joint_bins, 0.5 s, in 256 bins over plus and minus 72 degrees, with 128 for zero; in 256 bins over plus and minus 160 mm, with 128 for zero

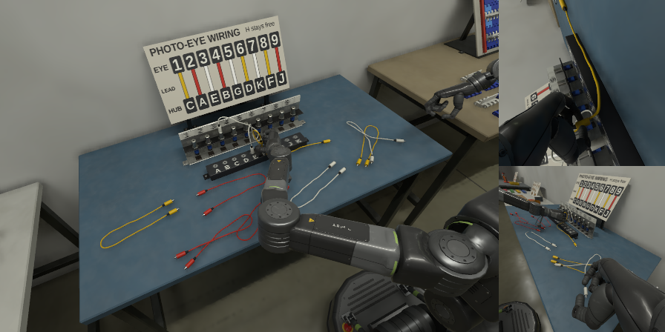R joints 96 77 -80 104 123 -65 -2, 432 -274 161, -27 39 -88, 82 57 0, 9, tips 17 30 107, 18 64 107, 7 44 74, -10 40 66, -21 39 60. L joints 90 51 -103 85 5 -22 15, 708 307 61, 81 43 -40, -47 88 -1, 2, tips 18 -34 106, 19 -57 107, 6 -45 62, -10 -43 56, -22 -42 50. Torso joints 242. Base. Camera -7 620 785, 63 -23 -74, -40 -91 -6

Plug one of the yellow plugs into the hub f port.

128 128 128 128 128 128 128 24 128 128 128 128 128 128 128 128 128 128 128 128 128 128 128 119 129 137 126 119 130 134 0 128 127 128 128 129 127 128 128 128 128 128 128 128 128 128 128 128 128 128
